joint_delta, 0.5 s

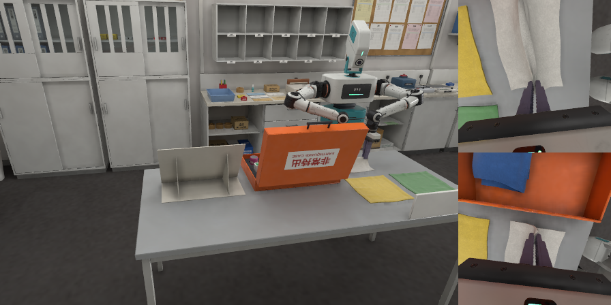R joints 87 54 -103 115 -98 77 -28, 402 -234 59, 0 0 -100, -100 0 0, 6. L joints 92 5 -107 92 91 -73 -4, 401 -35 60, 0 -1 -100, -100 0 0, 7. Torso joints 337. Base. Camera 1871 -1205 823, -89 19 -41, 20 98 1

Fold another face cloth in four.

R545475541438565556452499 L533500545437547444429499 B500500500
